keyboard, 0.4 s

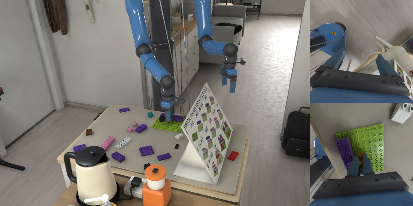R 30 894 1414, 0 100 0, -36 0 -93, 15. L 377 783 1544, 0 100 0, 22 0 -97, 94. Base. Camera 938, -3 49 87, 100 6 0

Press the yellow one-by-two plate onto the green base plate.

R> f12 x15
